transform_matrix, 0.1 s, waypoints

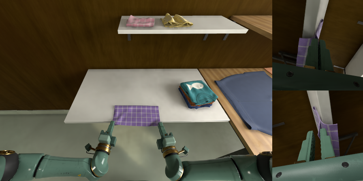R 408 -132 779, 98 15 -15, -15 0 -99, 12. L 421 132 773, 98 -14 -14, 14 -1 99, 2. Base. Head 0 48. Camera 155 0 1346, 67 0 -74, 0 -100 0
right matrix: 0.144 -0.147 0.979 0.408 -0.989 -0.003 0.145 -0.132 -0.018 -0.989 -0.146 0.779; gripper: 0.012
left matrix: 0.138 0.142 0.980 0.421 0.990 -0.013 -0.137 0.132 -0.007 0.990 -0.142 0.773; gripper: 0.002
base: 0.000 0.000 0.000
head: 0.002 0.836

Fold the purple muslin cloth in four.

right matrix: 0.144 -0.145 0.979 0.394 -0.989 -0.003 0.145 -0.134 -0.018 -0.989 -0.144 0.779; gripper: 0.015
left matrix: 0.138 0.141 0.980 0.422 0.990 -0.013 -0.137 0.133 -0.007 0.990 -0.142 0.773; gripper: 0.004
head: -0.002 0.836
